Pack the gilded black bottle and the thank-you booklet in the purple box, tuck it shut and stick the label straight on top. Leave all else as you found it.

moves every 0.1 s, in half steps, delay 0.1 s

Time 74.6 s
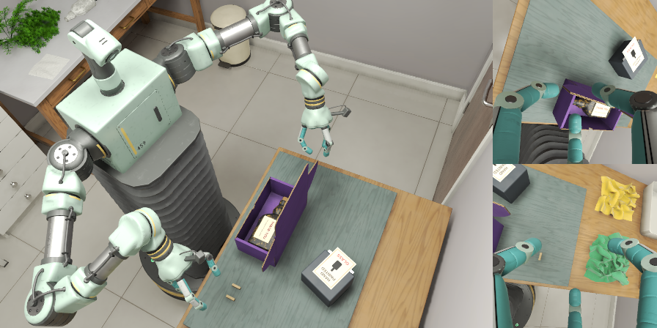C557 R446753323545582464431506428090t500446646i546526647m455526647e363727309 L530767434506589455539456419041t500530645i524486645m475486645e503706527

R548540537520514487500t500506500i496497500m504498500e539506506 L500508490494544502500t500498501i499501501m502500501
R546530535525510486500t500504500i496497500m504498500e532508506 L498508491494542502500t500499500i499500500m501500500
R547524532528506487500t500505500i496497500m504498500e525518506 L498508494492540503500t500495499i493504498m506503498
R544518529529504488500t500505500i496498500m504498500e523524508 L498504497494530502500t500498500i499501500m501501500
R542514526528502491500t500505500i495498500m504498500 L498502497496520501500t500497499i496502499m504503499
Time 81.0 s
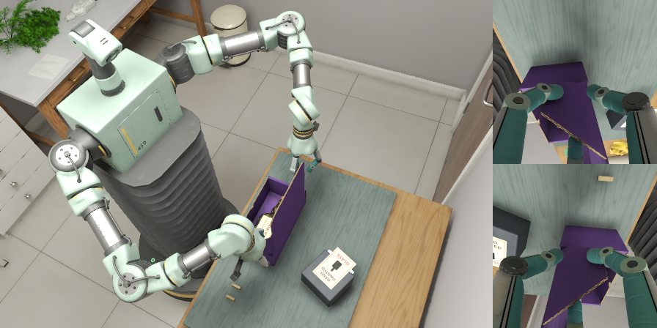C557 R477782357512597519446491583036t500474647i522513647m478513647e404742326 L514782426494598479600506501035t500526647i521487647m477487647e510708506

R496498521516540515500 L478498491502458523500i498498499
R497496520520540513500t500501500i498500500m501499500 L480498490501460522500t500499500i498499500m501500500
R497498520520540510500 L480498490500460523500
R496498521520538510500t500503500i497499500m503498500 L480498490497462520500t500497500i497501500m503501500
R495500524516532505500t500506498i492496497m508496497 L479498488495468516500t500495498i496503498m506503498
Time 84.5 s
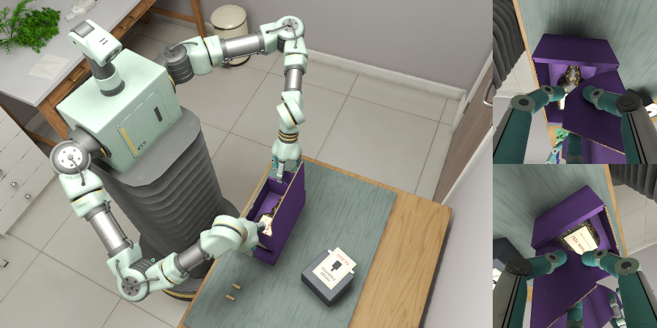C557 R475784370520591535493466594025t500479647i516509646m482511647e400757331 L500785421487593466598518511023t500520648i517488648m485491647e510714510

Ri501502501 Lt500491498i497503498m505503499
Lt500493499m505503500
Ri501502501 Lt500493499
Ri501502501 Lt500494499m500500499
Lt500493499m500500499
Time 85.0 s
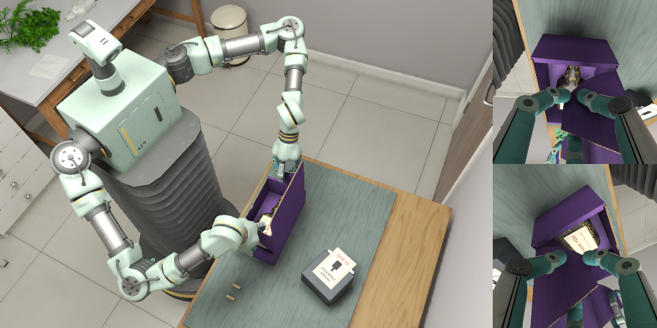C557 R475785370520591535493466594026t500479647i518510647m482511647e400757331 L500785421487593466598518511010t500511648i513492646m490494648e510714510

Lt500494497i496502498m507505496
Ri501502500 Lt500491495i490506495m514509493
Lt500487491i485509491m520512488
R494500502500500497500 L493500500496502495500t500486492m519512488
R491504502499500496500 L490504503496502491500m519512488
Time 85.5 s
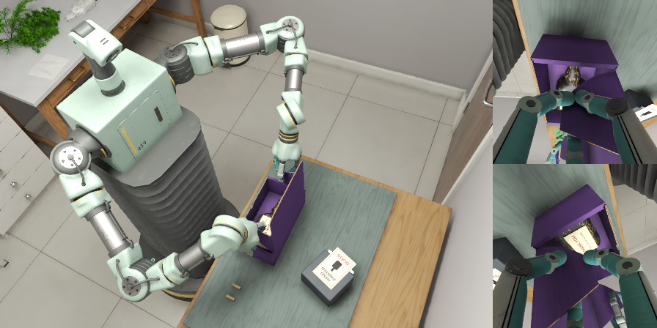C557 R475785370520591535493466594027t500479647i519511647m482511647e400757331 L500785421487593466598518512002t500508646i506498642m491493647e510714510

R484512505497500490500 L485514506490502483500
R479520508495498484500e465522496 L477522510485500474500
R473526510493496480500i499501500e456520491 L475530514482504466500
R473528508491492482500e456516488 L474532515482508463500
R470524507492488486500 L481530514486512468500
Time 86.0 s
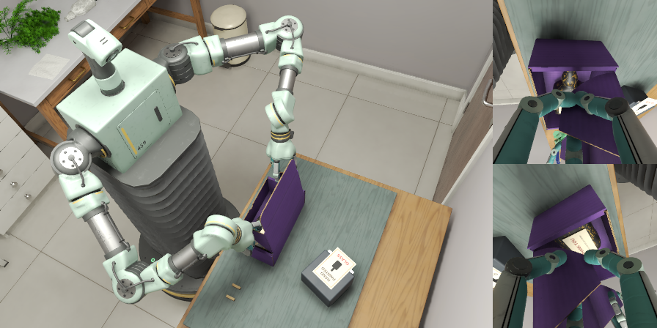C557 R472788371528590532488470595027t500479647i519511647m482511647e392761330 L498789423503591458600501509001t500507646i506498642m491493647e508718515

R466516508490484490500t500498500i500501500m499501500 L485524514491516474500
R458498514492486493500i501502500 L491518512497514482500
R452482519492490496500
R452468519493492498500t500496500i503501500m497502500 L494506505499504496500
R458456517490492497500t500499500i501499500m499501500
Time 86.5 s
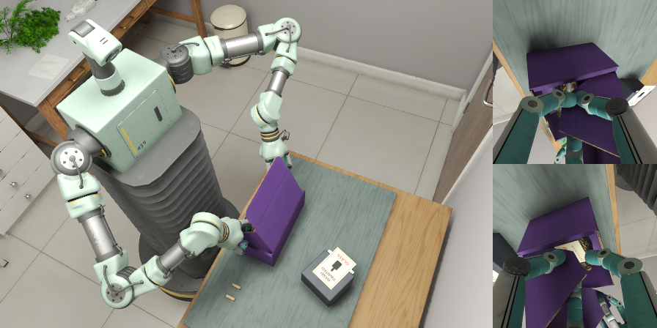C557 R464790374531590530478477595030t500477647i520513647m481511647e386762327 L496793425513587453599486501001t500507646i506498642m491493647e507721518

R468448514488490494500t500495500i505501500m495503500 L494502502500502500500
R475442516485490494500t500499500i501500500m499501500
R479440516485490494500t500494500i506503500m494503500
R482438516486488495500t500499500i501501500m499500500
R483438518486488495500t500493500i506504500m494503500
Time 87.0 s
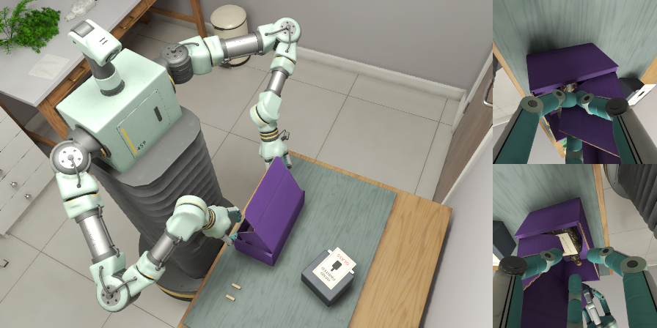C557 R458779377533591523471487595040t500472647i524514647m476514647e389753323 L496793425513587452599485501001t500508646i506498642m491493647e507721518

R484438519486488495500t500499500i501501500m499500500
R484438519485488494500t500493500i506504500m493504500
R486438518486488495500
R490452513489490496500
R495472506494494499500
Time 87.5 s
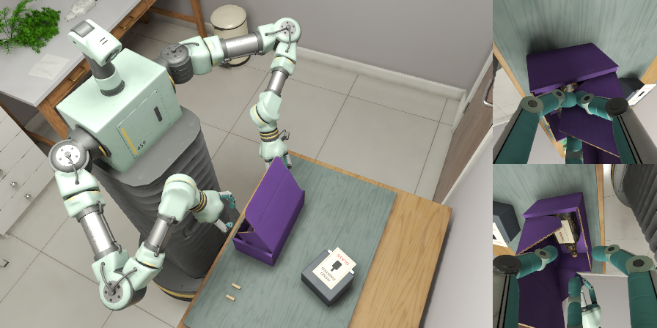C557 R455766381535592516462499592054t500465647i530518647m470517647e397741322 L496793425513587452599485501001t500508646i506498642m491493647e507721518

hold
hold
hold
R494478505496496498500t500497500i503501500m498501500
R492456509490492497500
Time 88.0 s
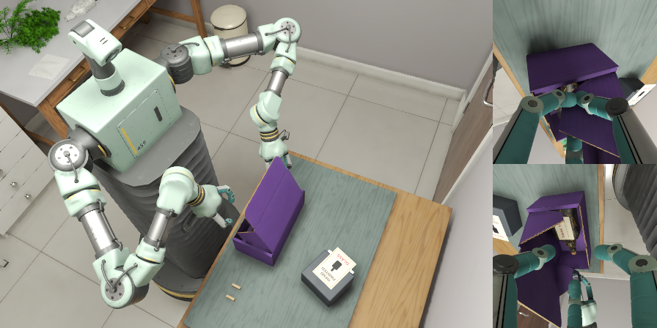C557 R455764382535592515460500592057t500464647i531518647m468518647e398740322 L496793425513587452599485501001t500508646i506498642m491493647e507721518

R491438512486488495500t500495500i505502500m496502500
R493434510485486496500t500497500i503502500
R496434508488486497500t500495500i505503500m495503500
R499434506488486497500t500497500i503502500m497502500
R506436501489488498500t500494500i505503500m495503500
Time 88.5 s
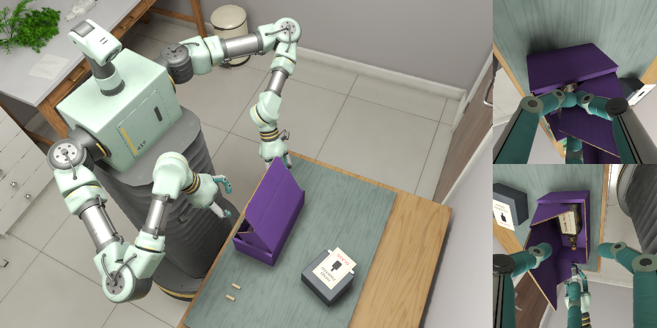C557 R454753383536593510453509588067t500459647i536520647m464520647e404728322 L496793425513587452599485501001t500508646i506498642m491493647e507721518

R509438498486488498500t500497500i503502500m497502500
R515440496487488500500t500494500i505503500m495503500
R521442494487486500500t500497500i503502500
R530448493487486500500t500494500i505503500m495503500
R537454492487486500500t500497500i503502500
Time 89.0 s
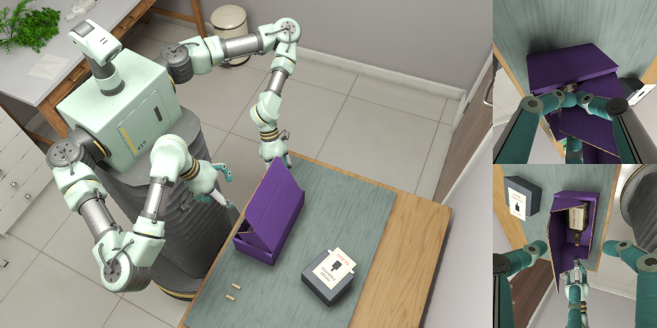C557 R457740383536593505445517582080t500452647i542524647m459524647e408714323 L496793425513587452599485501001t500508646i506498642m491493647e507721518

R545464494487486500500t500494500i505503500m495503500
R550474497487488500500
R556486501489486498500t500494500i505503500m495503500e529480526
R558494504489486498500e534490529
R556504508487486500500t500495500i505503500m495503500
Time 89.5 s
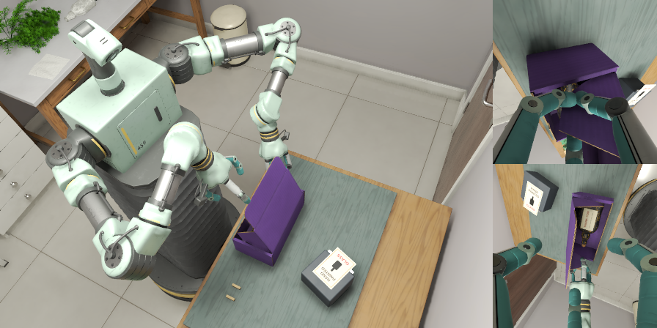C557 R469733382536593499436525572095t500444647i548528647m452528647e414704328 L496793425513587452599485501001t500508646i506498642m491493647e507721518

R557508512487488500500
R553514518487488500500t500495500i505503500m495503500
R553516520488488501500
R550520523487486502500t500495499i505503499m496503499
R548522527487486502500i503502499
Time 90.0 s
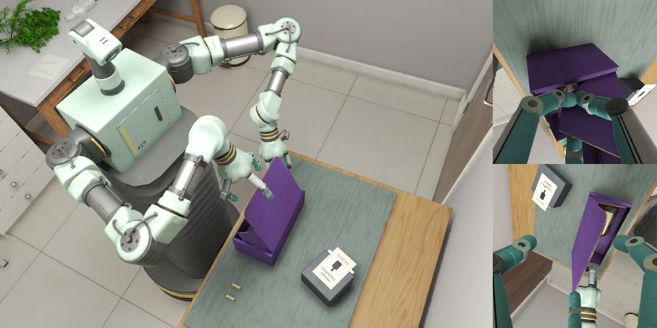C557 R480735385535593494430531564108t500438647i553531647m446531647e421702334 L496793425513587452599485501001t500508646i506498642m491493647e507721518

R543526530487486502500t500495500i505503500m495503500
R541528532487488502500t500498500i502501500m498501500
R538530531487488502500t500495500i505503500m495503500
R535530534487488502500t500498500i502501500m498501500
R531532534487488502500t500495500i504502500m496502500
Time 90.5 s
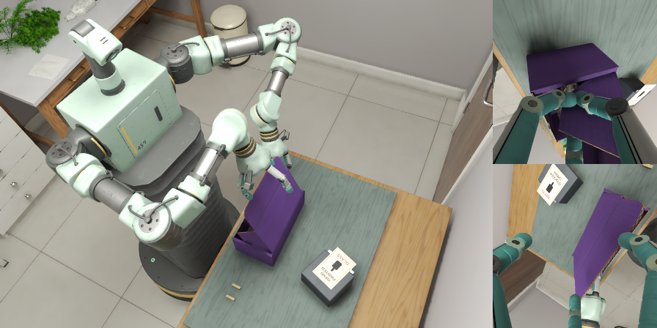C557 R492742392533593488422535552121t500432646i559534647m441534647e430702346 L496793425513587452599485501001t500508646i506498642m491493647e507721518

R522532533487488502500e528500541
R515528526491490502500e520494533
R506520518494492502500e514500522
R500512510e507502512
Re505506506
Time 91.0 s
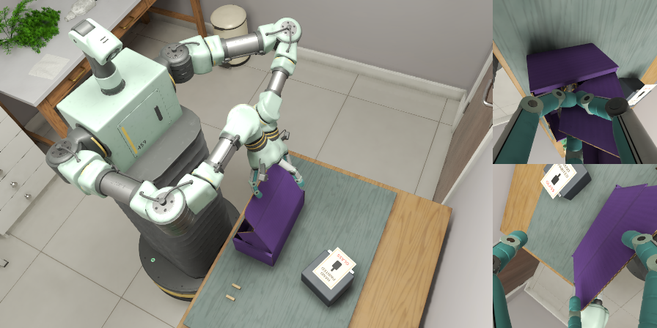C557 R496749398532593483418537544128t500428646i562536647m438536647e435701352 L496794425513587452599485501001t500508646i506498642m491493647e507721518

hold
hold
hold
R488500501 L497500500i492503496
R481504504 Lt500492495i495501498m514509491
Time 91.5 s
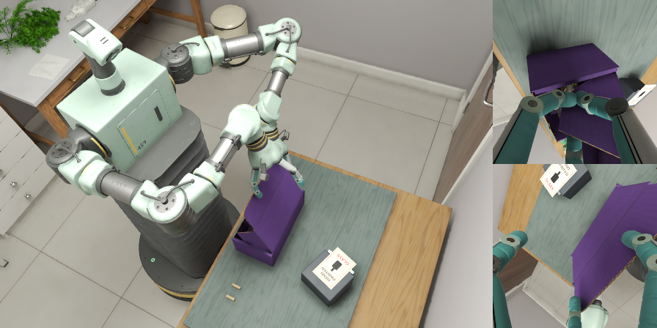C557 R497749398532593483418537543128t500428646i562536647m438536647e435701352 L496793425513587452599485501001t500508646i506498642m491493647e507721518

R472510506 L497498500t500501498i502498502m504504496
R470510507 Lt500506500i506495504m497500499
R476508505 L498496501t500510501i510492505m493498499
R482504503 Lt500507501m494498499
L500494503t500509501i511491503m492496500
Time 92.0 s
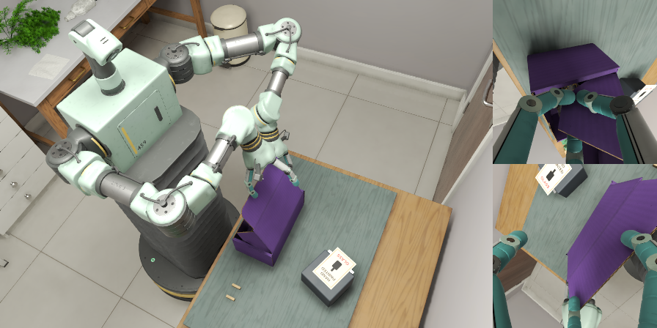C557 R492751399533593483418537543127t500428646i562535647m438535647e434703351 L496793426513587452599486500013t500515646i512494646m487493646e507721518

Ri501502499m500502499 L497492502t500504500i506496501m496498500
L495490504501500502500t500505500m496497501
L492486506502500503500i501500499
Ri501503500 L484474512504500509500
L473462518509500516500
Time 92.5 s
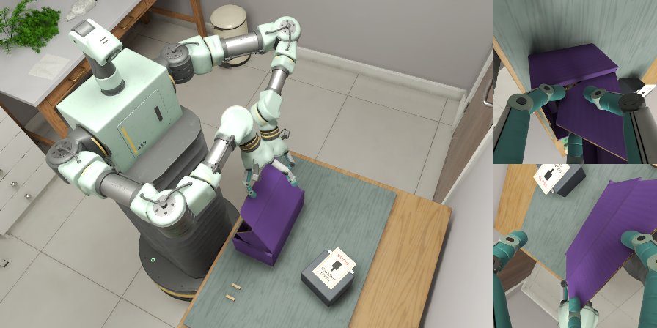C557 R492751399532593483418537543128t500428646i562535646m437536646e434703351 L496792426512587453599487500029t500522647i519489647m481489647e506719519

Ri501503500 L465448526512500523500e497458510
Rm500501500 L461442534515500526500
L470448547514500525500
R496498501 L487460560510500520500t500503500i502499500m497499500
Ri502502499m500500501 L517476570
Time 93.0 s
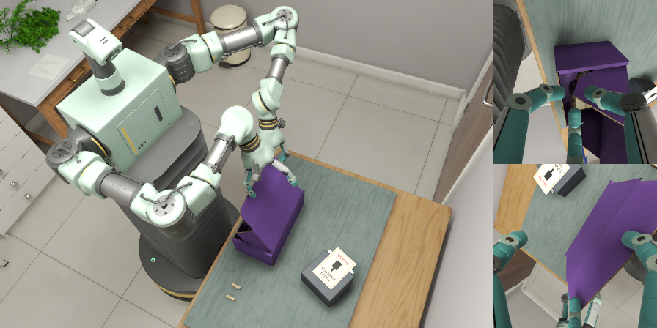C557 R492751399532593483418537543128t500428646i562536647m438536646e434703351 L490783433498592460600502500029t500523647i520488647m481489647e505712523

R492502503 L544486569t500504500i503498500m497498500
R482512509 L573490550t500503500i503498500m497498500
R468524514 L590488523502500499500t500503500i504498500m497498500
R453542520501500502500i501502500 L600484487501498492500t500504500i504498500m496498500
R444556525502500503500e502526499 L602480459499496486500m497498500e526482455
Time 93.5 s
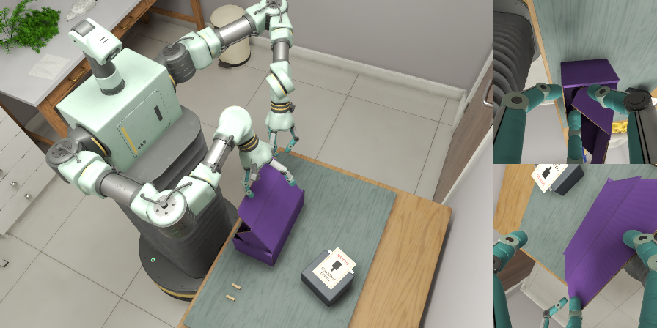C557 R490753401532593483417537543129t500428646i563536646m438536647e434704351 L500779445494592462600507500038t500527647i523486647m477487647e498711536

R440568527504500505500e503532500 L592480436498492477500t500505500i504498500m496497500
R442574529505500506500i500502500m500500499 L580480420497490472500m497498500
R446578525503500508500i499501500 L562486406496490471500t500505500i505497500m495497500
R452582523503500508500 L549492396497492472500t500503500i503498500m497498500
R460586520505500506500e501562504 L535500386496494478500t500505500i505497500m495498500
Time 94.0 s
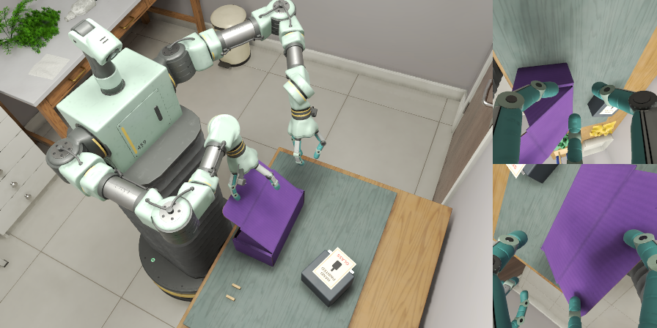C557 R477769407528595485416532544129t500428646i564537646m438536646e435714351 L522776430511591461599490506052t500534647i529483647m471483647e506708519

R466590518505500506500i498501500e500554503 L521506382494496485500t500503500i503498500
R472586513505500506500 L508514381491502494500t500505500i505497500m495498500
R477578510504500505500i498500501 L498522384490506503500t500503500i503498500
R485556506504500505500i498500501 L490526390488510511500t500505500i504497500m496497500
R491536504i498500501e498518501 L482532396487514520500i503498500e507536412
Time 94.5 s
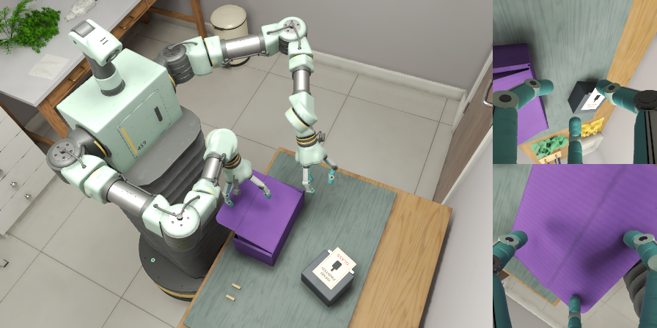C557 R471787410524596487415527544129t500428646i563537646m438536646e435723352 L526778407518588457598483507063t500540647i534480647m466481647e511710501

Re499502498 L480532407486518525500t500505500i505497500m495497500
R496504501i498500500 L479532418486520528500i503499500m497498500
L480532430487520530500t500505500i505497500m495497500
L480532440487520532500i503498500
L480532447487520532500t500506500i505497500m495497500
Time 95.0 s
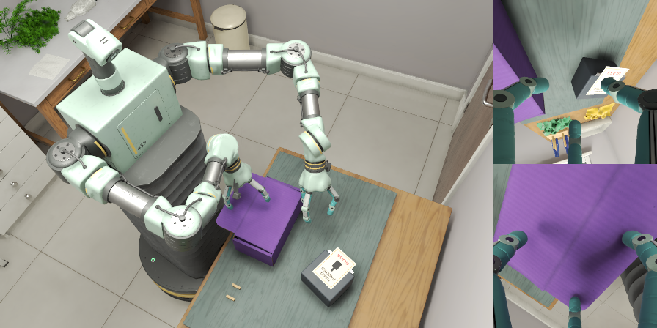C557 R470792411522597488414525544128t500428646i562536647m438536646e435725352 L522787385493585448600504494077t500546647i540477647m460477647e512721482

L478530451487520532500t500503500
Ri499500500 L476532455486522531500t500506500i505497500m495497500
L476530458487522532500t500503500
L474532465486520531500t500504500i504498500m496498500
L472528469487518530500
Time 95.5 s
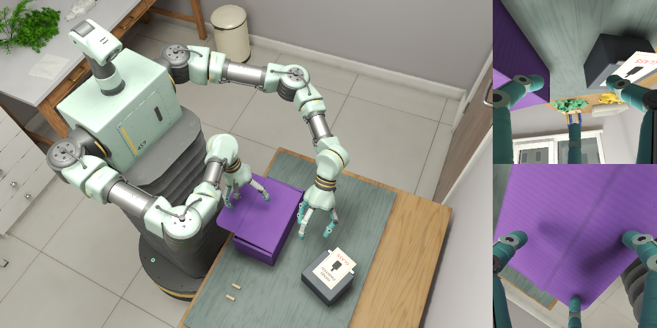C557 R470791411522597488414525545128t500428646i562536646m438536646e435725352 L517794375464574443593527477090t500553647i546473647m454474647e508735469

L474524479490514523500t500502500
L480516487494510515500
L486508495496506508500
hold
Ri500499500
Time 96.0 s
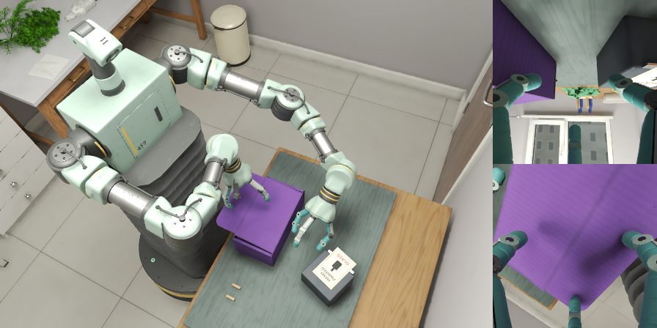C557 R470791410522597488414525545128t500428646i562536646m438536646e435725352 L513798371449564443586539467094t500555647i547473647m452473647e505741462

Ri500499501
hold
Rm500500501
hold
hold
L494496502
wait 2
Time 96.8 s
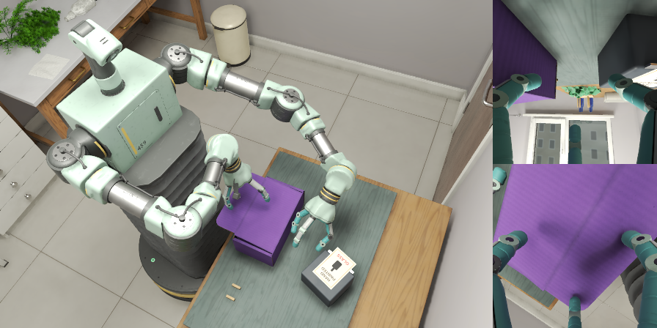C557 R470791411522597488414525545129t500428646i562536647m437536647e435725352 L512798371449564443586539467094t500555647i547473647m452473647e505741462

Ri500500499
hold
Rm500500499
R497502500
R498510501500500500500m501500499 L492496503
R500524500501500502500 L488496504
R502538499502500503500 L483496508
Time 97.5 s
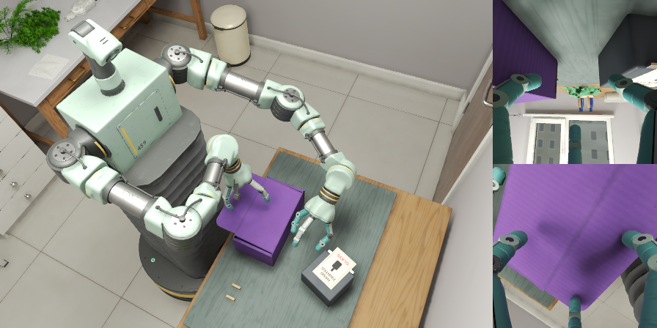C557 R470793411522597489414525545128t500428646i562536646m438536646e434726352 L512798371449564443586539467094t500555647i547473647m452473647e505741463

R505544496500500500500i500500501m500500501 L482496509
R506542495497500492500e502516509 L484498509
R511534494491500484500e506498508 L486498505
R514524492490500480500e511486514
R514516492490500483500m499499500e510488513
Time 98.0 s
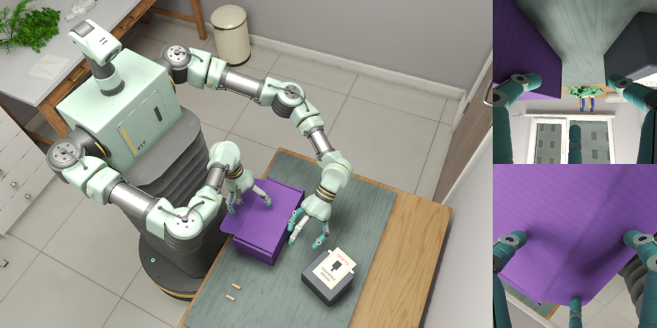C557 R472801410527595486415530544130t500428646i563538647m438538646e435729354 L510798372449564443586538467093t500555647i547473647m452473647e506741466

R510508493493502488500i499497500m499498500e508482507
Rm499497500e506482505
R499498496499504496500i498496501m499496501
R490494500503508498500i498495501m499495501e502486499 Li501498500
R476490505508516497500i498495501e499488496
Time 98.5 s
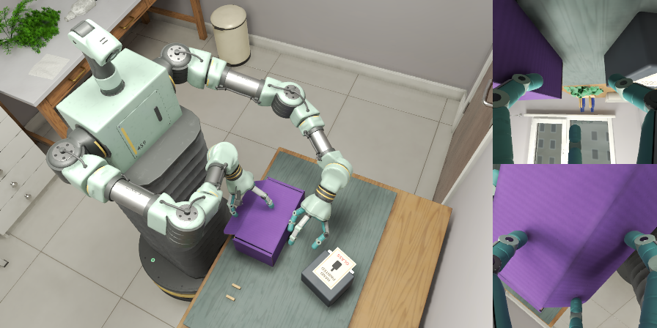C557 R473802409531594484418535545131t500428646i563537646m437538646e436725355 L510798372449564443586539466093t500555647i546474647m452473647e506741466

R463484508509524498500i498496501m500495501 Li502497500
R453476510508534497500m501495501 L496496501
R453472510508536497500e504480502 Li502497499
R456476511511530494500i499500500m502498500e502478499 Li502497499
R468484507514518492500i500502500m502502500e491490482
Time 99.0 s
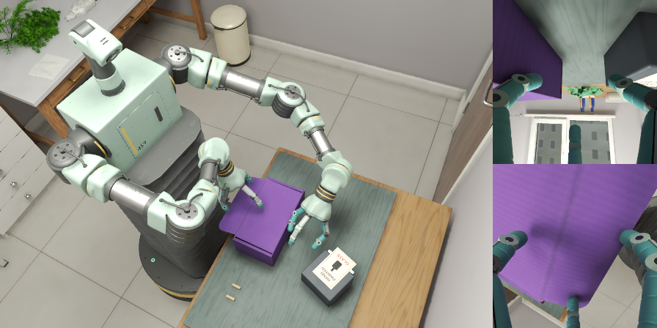C557 R465798411530594484430533564126t500428646i561533647m437532647e437721355 L510798372449564443586539466094t500555647i547473647m452473647e506741466

R481496502518502491500
R493502498517494490500i501502499m500504499 Li502497500
R502502496512488493500
R503500498506488495500m500501500
R503498500502490499500i501501500
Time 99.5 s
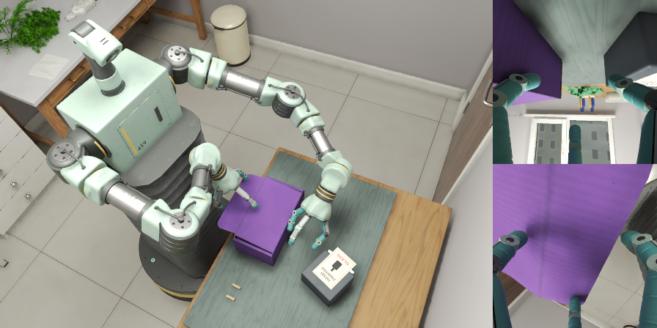C557 R464798411535594495430530565128t500428647i562535646m438536646e432724349 L510798372449564443586538466095t500555647i549472647m452473647e506741466

R503496500
R506496495500496500500 L494496502i500498500
R516492491 L492496503
R524488485502496499500 Li500499500
R531480482502496499500 L491498502
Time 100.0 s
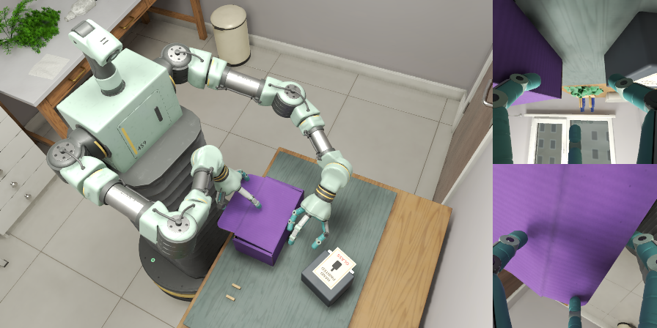C557 R466798411535594496428529563130t500428646i563538646m438536647e432724347 L509798373449564443586538466094t500555647i548473647m452473647e506741466

R534472479500496497500i498496501
R534468479499496496500
R531468482i495492502 Li502494499
R526476485499498496500i494490503m501496500 L490500500i503492499
R519486488498500497500i493488503m501495501 Li504490499
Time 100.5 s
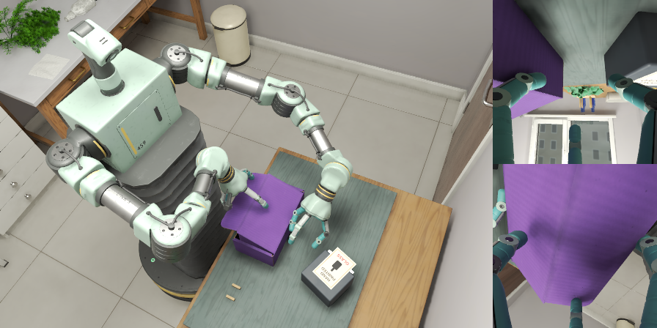C557 R472792408537593500427529562135t500428646i565545644m437539646e429720343 L510798373449565443586538466091t500555647i545478646m452473647e506741466

Ri493486503 Li505489500
Ri493486503m502494501 Li505488500
R503498498i494486503m504495502 Li505488499
Ri495486502m505496502 Li505488499
Ri496485502m506497502 Li505488499
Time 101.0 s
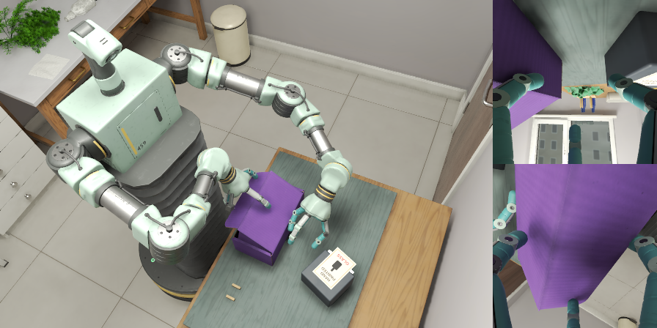C557 R473791407538592500428530562131t500428646i561539646m433534645e429720343 L509798373449564443586538466093t500555647i547474647m452473647e506741466

Ri498485501m508498502
hold
Ri498488501m509499503 Li505490498
Rm510499503
Ri499492501m510500503
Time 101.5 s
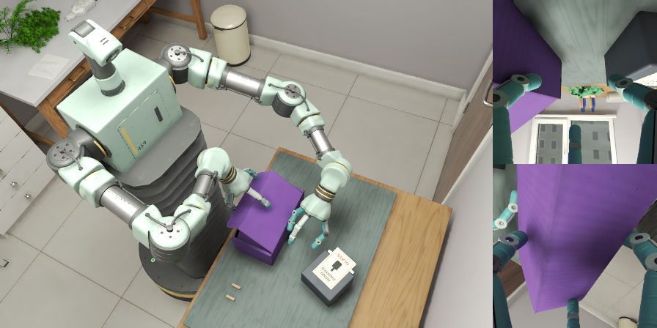C557 R473791407538592500428530562127t500428647i561531647m435535646e429720343 L509798373449564443586538466094t500555647i547472647m452473647e506741466

Ri499494501m510499503
Ri500495500m510499502
Ri500496500m510498502
Ri500497500
R505498494500498500500i500498500m509496502
R512498489504496502500i500498500 L494496502501500502500
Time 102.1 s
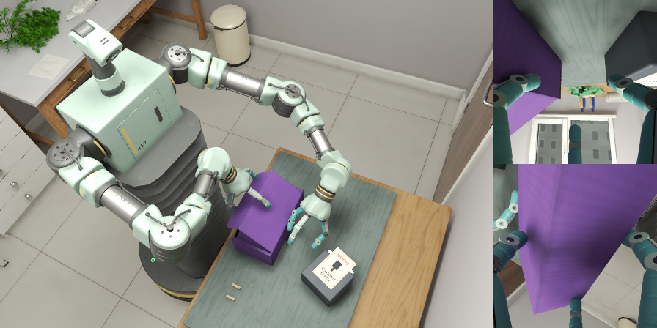C557 R473791407538592500428530562127t500428647i562532647m438538647e429720343 L509798373449564443586538466094t500555647i548471647m452473647e506741467

R524498485509494506500i499499500m508495502 L496496501
R530500483511492514500i499499500m507494502 Li504493499
R534500482508490524500i499499500m506493502 L494496499503500500500
R532500486504488532500i499499500m505493502
R528498491498486537500i499499500 Li503495499
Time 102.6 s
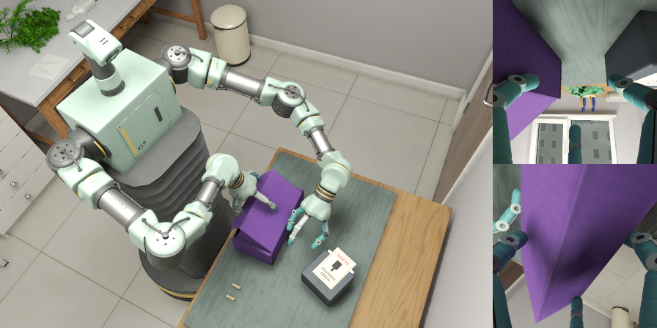C557 R479791405529595509422518559127t500428647i562534647m440538647e427721341 L509798372449564443586538466095t500555647i549470646m452473647e506741466

R524496495494484539500i499499500m504493501
R520496497493484540500i499499500 Li503496500
R516498498490486537500m502494500 L494496502500500500500
R513502500489488526500m501495500 Li502497500
R506510501486492511500i500500501
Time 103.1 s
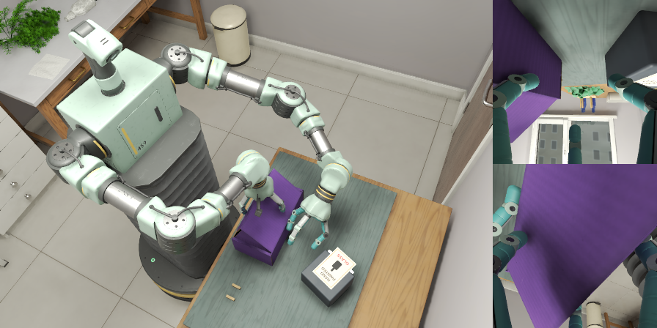C557 R483792404500600508413496550125t500428647i562534647m441536647e435716352 L509798373449564443586538465096t500555647i549470647m452473647e506741466

R497518502482496493500i500501500m499495500 Li501498500
R491524504481498482500 Li501498499
R488522504483500478500m498495501 Li501499499
R492516503488500481500i501500500m498496501
R496508501m497496501
